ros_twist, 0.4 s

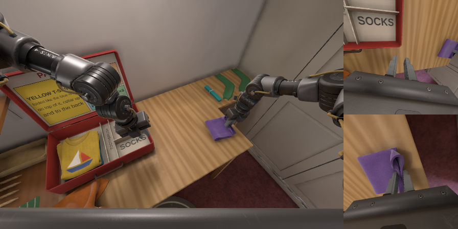R 563 -326 35, -5 17 -98, 25 -95 -18, 15. L 405 115 196, 12 -23 -97, 27 -93 25, 19. Base. Head 0 52. Camera 126 0 686, 62 0 -79, 0 -100 0

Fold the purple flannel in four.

right_twist: {linear: {x: -0.013, y: -0.012, z: 0.069}, angular: {x: 0.00, y: 0.00, z: 0.00}}
right_gripper: {position: 0.015}
left_twist: {linear: {x: 0.000, y: 0.000, z: 0.000}, angular: {x: 0.00, y: 0.00, z: 0.00}}
left_gripper: {position: 0.019}
cmd_vel: {linear: {x: 0.000, y: 0.000}, angular: {z: 0.000}}
head: {pan: 0.00, tilt: 0.00}
